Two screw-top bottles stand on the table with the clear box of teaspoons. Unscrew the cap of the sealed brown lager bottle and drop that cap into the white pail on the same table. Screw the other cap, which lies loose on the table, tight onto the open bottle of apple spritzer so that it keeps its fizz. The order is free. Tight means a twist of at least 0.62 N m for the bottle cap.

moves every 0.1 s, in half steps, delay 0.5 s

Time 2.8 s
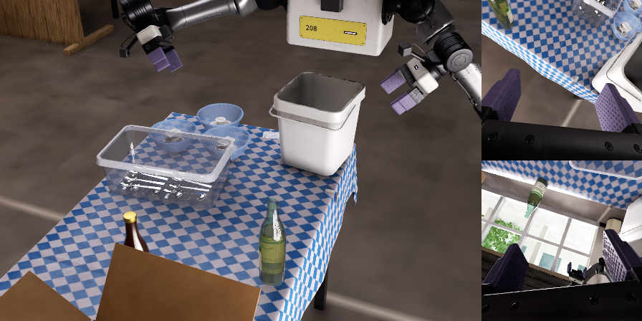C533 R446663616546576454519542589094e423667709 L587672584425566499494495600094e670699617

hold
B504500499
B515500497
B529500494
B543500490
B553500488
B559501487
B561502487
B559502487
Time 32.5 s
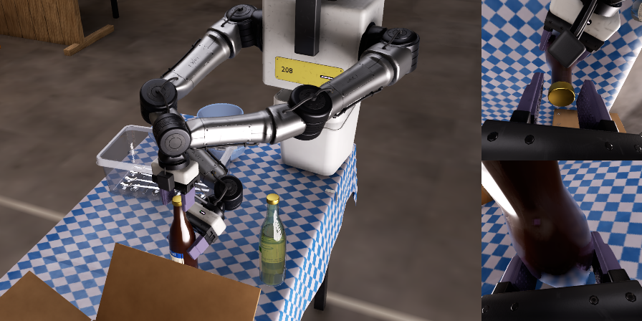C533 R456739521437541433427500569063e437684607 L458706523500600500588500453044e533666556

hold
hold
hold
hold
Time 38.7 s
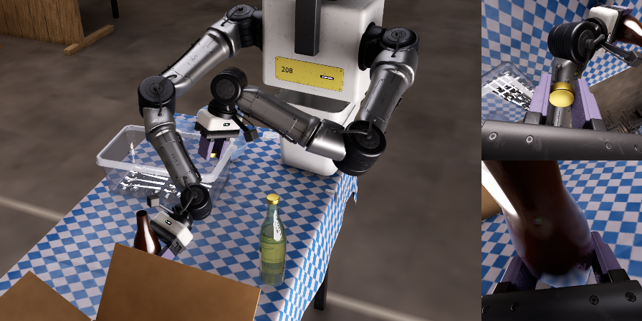C533 R436738510437541434427500569063e436682608 L476692552470595487423468445027e561681539

L532502556497538500500
L532502556497538500500
R504502502 L532504556499538498500
R506498505 L532504556500540497500
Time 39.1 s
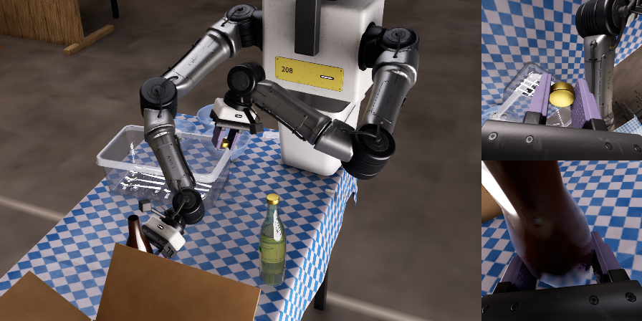C533 R433739507437541434427500569063e438683607 L483692564465593490412464470027e566682538

R510492510 L532504556502540499500
R515480516 L532504556503538500500
R522472519 L531504554504538499500
R523468518e487478502 L531502554504538499500
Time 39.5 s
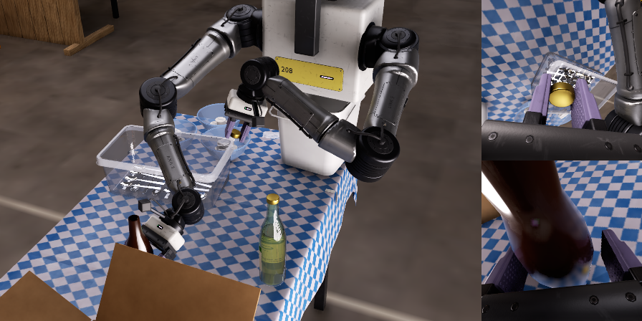C533 R432739507437541434427500569094e438683607 L490692576463593497407463497027e569684537

R522466516e487474502 L533502553506538501500
R521464514 L534504555508538501500
R522468516 L532504556508538501500
R523470518 L532504556510536503500
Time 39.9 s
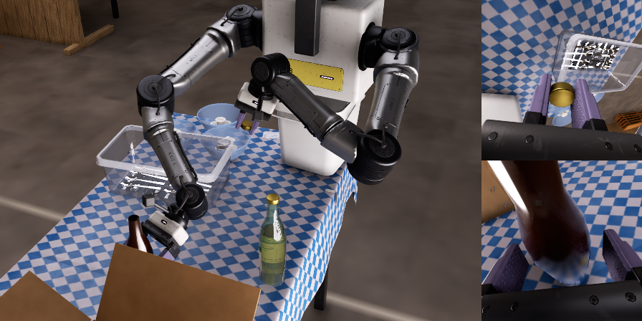C533 R435736510437541434427500569094e436682608 L497693588465593509410464524027e570686537

R526476521 L533504553510536503500
R527480520 L530502550511534504500
R524480519 L528502547511532504500
R517480512e496482501 L524502542508524504500
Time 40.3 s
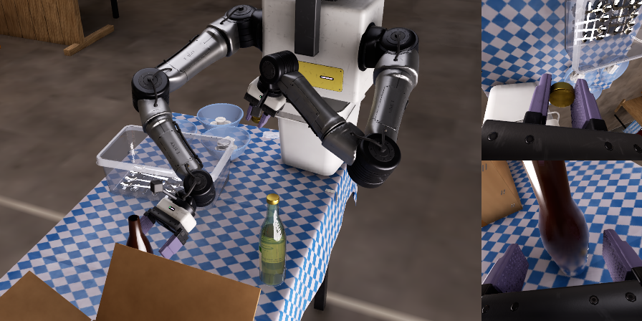C533 R440729514437541434427500569094e433677609 L504694599469592522420462546027e571689538

R509484508 L520502533507516502500
R504490502 L510500517
hold
L500500500
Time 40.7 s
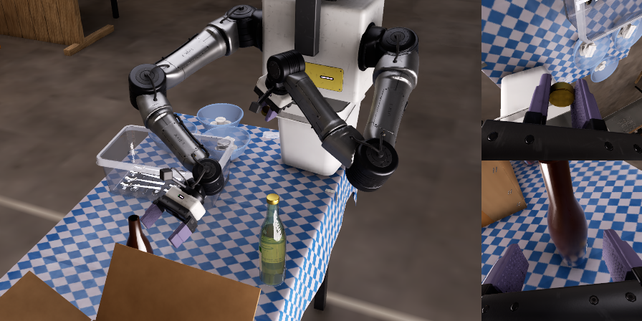C533 R446724518438541434427500569094e431674610 L511695611473589536436455562027e570693540

hold
L500500500
hold
hold
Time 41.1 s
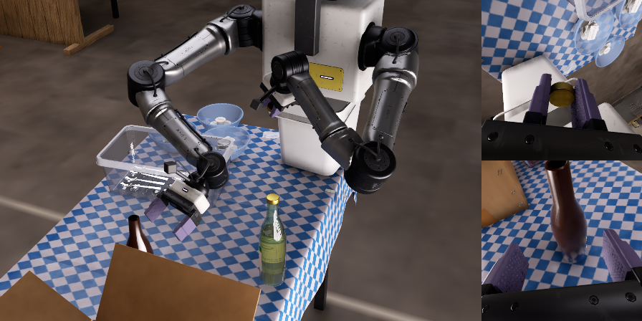C533 R447721519437541434427500569094e430672610 L514695616476587542443452567027e570696542

L501502502
hold
hold
hold
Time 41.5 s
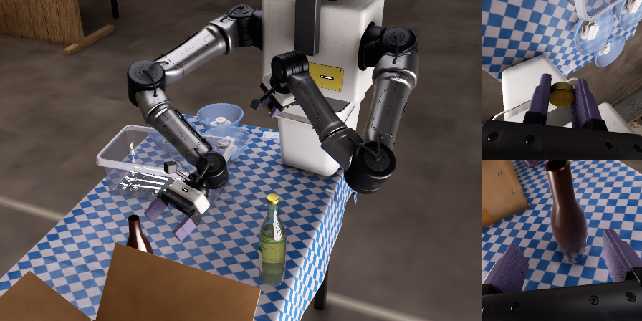C533 R447721519437541434427500569094e430672610 L514695616476587542443452566027e570696542

B497499501
B488499505
B474498509
R506504508 B461497514
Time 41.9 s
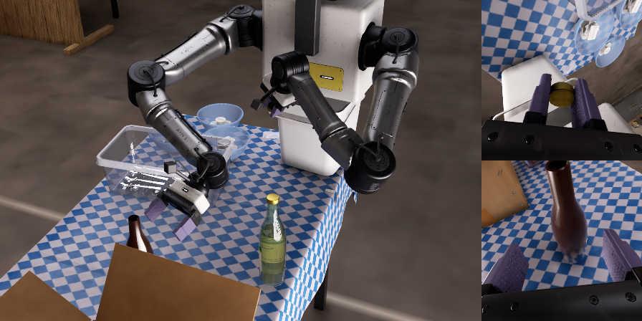C533 R447721519437541434427500569094e430672610 L514695617476587542443452566027e570696542

B450497518
B442497521
B438498523
B437499523
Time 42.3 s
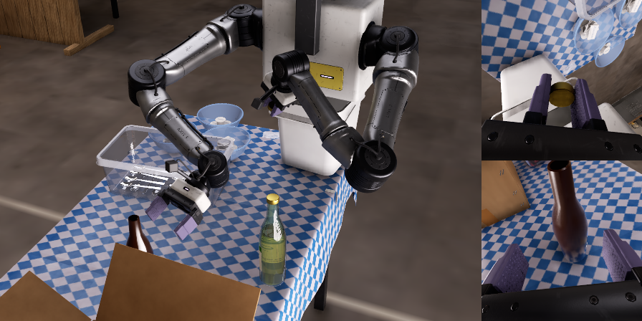C533 R448720520438541433427500568094e431672611 L514695617476587542442452566027e571696544

B439499522
B445500520
B453502518
L498498494 B464502514
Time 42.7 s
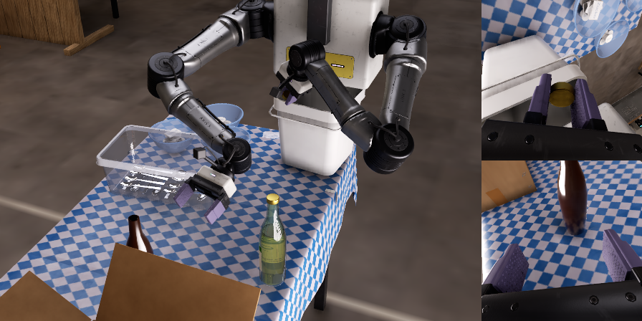C533 R466721536442541430423500564094e441672624 L527695637473587541438452563027e585696563

B477501509
B490501504
hold
hold
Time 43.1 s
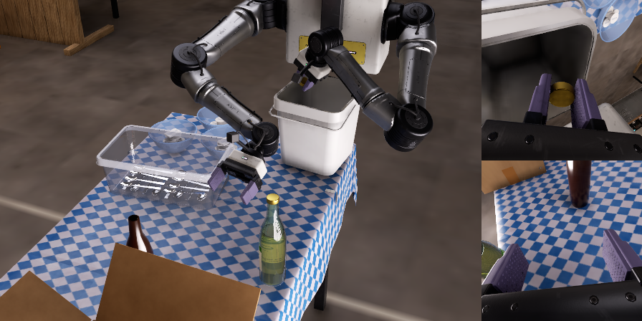C533 R486721554446541426419500559094e455672640 L540695659471587539435452558027e602696589

hold
hold
hold
hold
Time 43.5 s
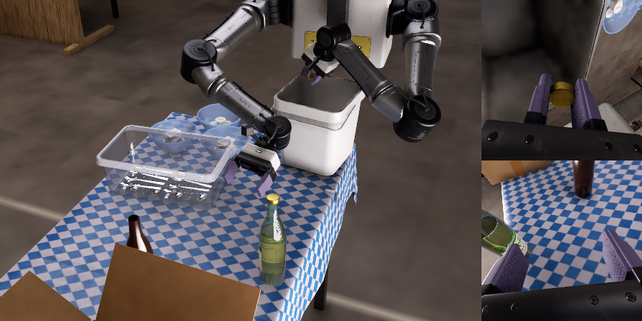C533 R493721560448541425418500557094e462672647 L544695666470587538433452557027e610696600

hold
hold
hold
L506518501
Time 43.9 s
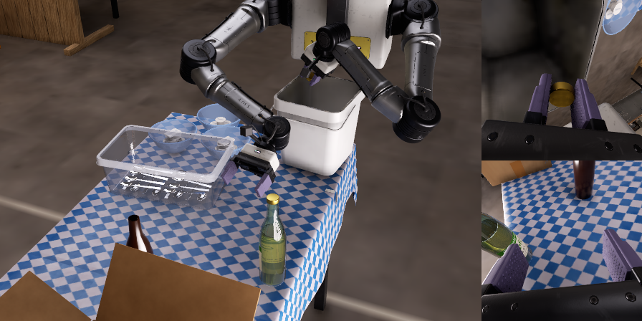C533 R493721559448541425418500557094e462672647 L544695665470587538433452557027e610696600

L510536503
L512546503
L511542504500500500527
L507526502
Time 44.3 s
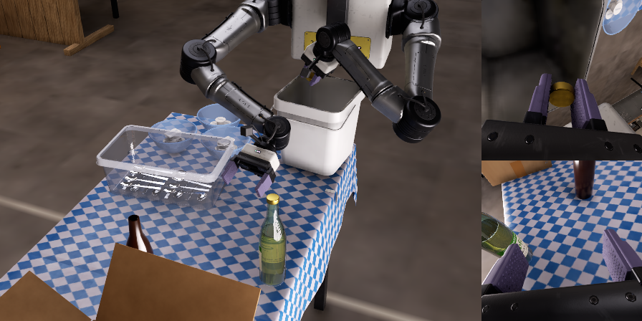C533 R493721559448541425418500557094e462672647 L544695665470587538433452557027e610696600

hold
hold
hold
hold
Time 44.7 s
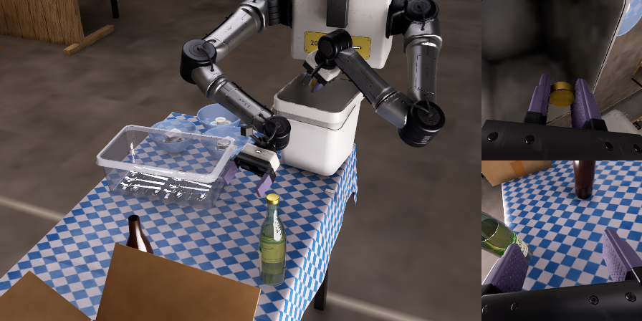C533 R493721559448541425418500557094e462672647 L546703666470587538433452557027e614700602

hold
hold
L500498500
L502482496
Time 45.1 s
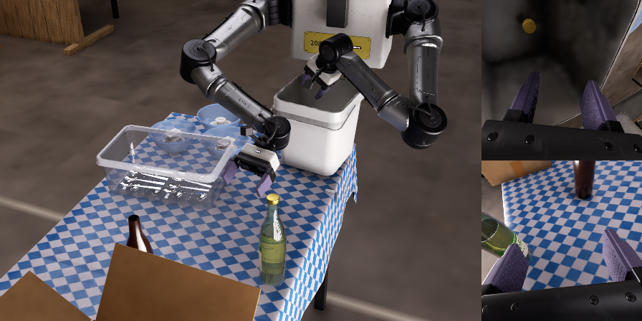C533 R493721559448541425418500557094e462672647 L547705666470587538433452557054e616703602

L504462495
L506436491
L507420490
L507430492
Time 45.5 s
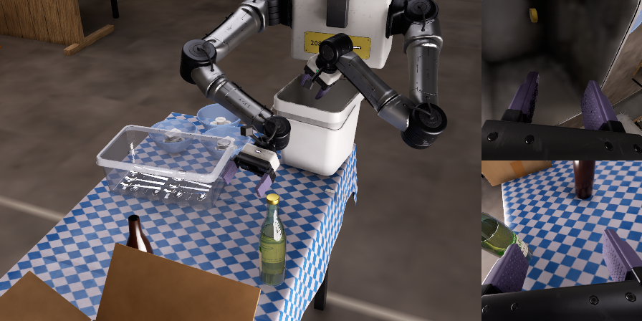C533 R493721559448541425418500557094e462672647 L547705666470587538433452557054e616703602

L505450494
L503474498
hold
hold
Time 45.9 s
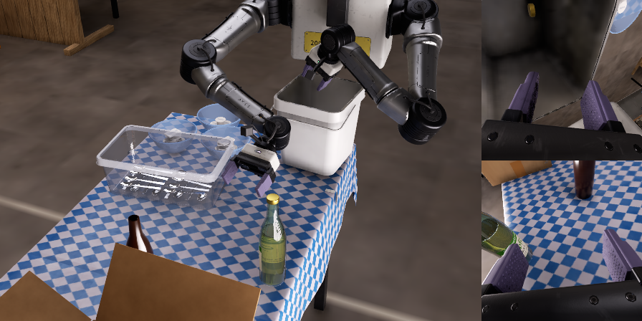C533 R493721559448541425418500557094e462672647 L548694665470587538433452557054e614697600

hold
hold
hold
hold
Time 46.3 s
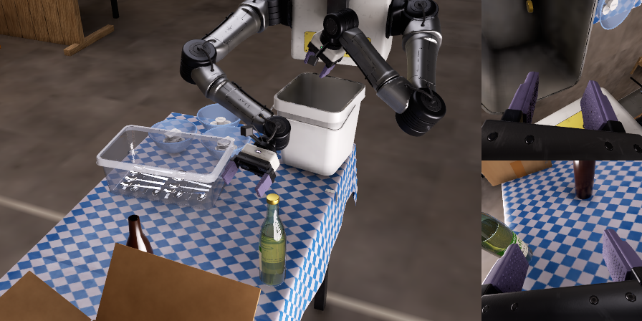C533 R493721559448541425418500557094e462672647 L549685663470587538433452557054e611689597

hold
hold
hold
hold
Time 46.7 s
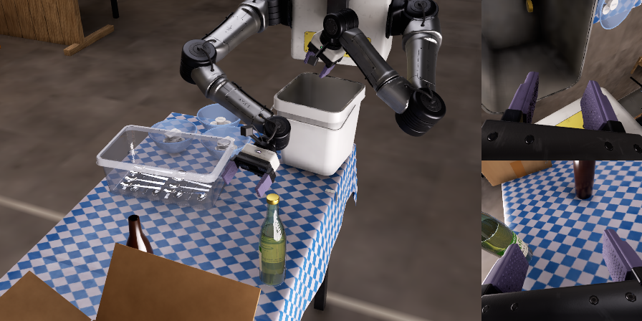C533 R493721559448541425418500557094e462672647 L549685663470587538433452557054e611689597

hold
hold
hold
hold
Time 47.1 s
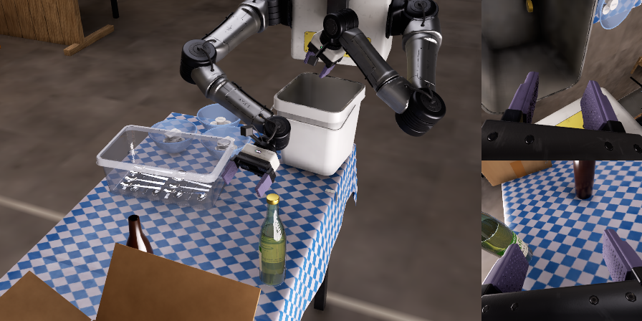C533 R493721559448541425418500557094e462672647 L549685663470587538433452557054e611689597

hold
hold
hold
hold
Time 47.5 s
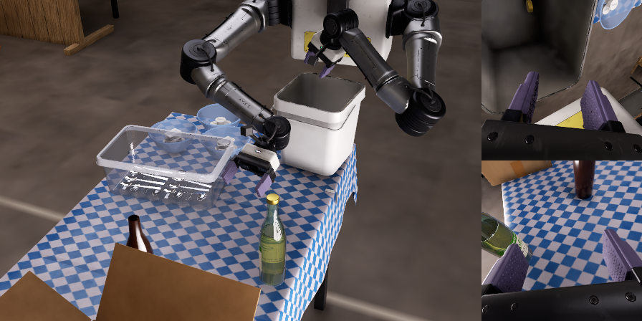C533 R493721559448541425418500557094e462672647 L549686663470587538433452557054e611689597

hold
hold
hold
hold
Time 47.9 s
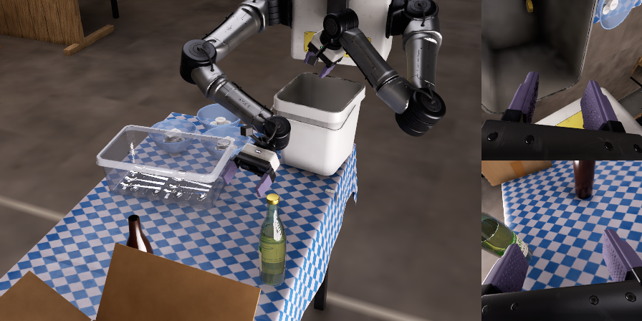C533 R493721559448541425418500557094e462672647 L549686663470587538433452557054e611689597

done
